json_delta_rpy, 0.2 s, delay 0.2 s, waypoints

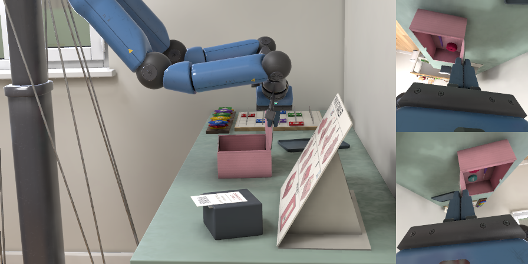R 613 -147 177, -2 66 -76, -100 -1 2, 6. L 607 177 178, -3 -66 -75, 100 -2 -2, 6. Base. Camera 531 -1939 517, -7 98 -20, 100 6 -4

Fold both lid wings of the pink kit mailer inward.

{"right": {"position": {"x": -14.6, "y": 2.2, "z": -0.3}, "rotation": {"roll": -0.3, "pitch": -0.3, "yaw": -15.3}, "grip": 0.04}, "left": {"position": {"x": -15.0, "y": -1.1, "z": 0.7}, "rotation": {"roll": 0.1, "pitch": 0.1, "yaw": 15.6}, "grip": 0.04}, "base": {"forward": 0.2, "left": -0.3, "turn_left": 0.0}}
